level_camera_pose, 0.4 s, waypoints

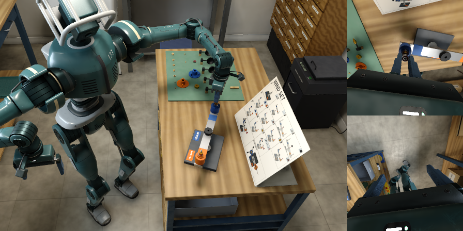R -406 917 561, 0 100 -1, -98 -1 -19, 110. L 233 970 1003, 1 100 -1, -34 -1 -94, 18. Base. Camera 1182, 3 74 67, 100 -4 0
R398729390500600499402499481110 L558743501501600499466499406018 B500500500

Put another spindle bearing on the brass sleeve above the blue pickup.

L558745501501600499466499406000
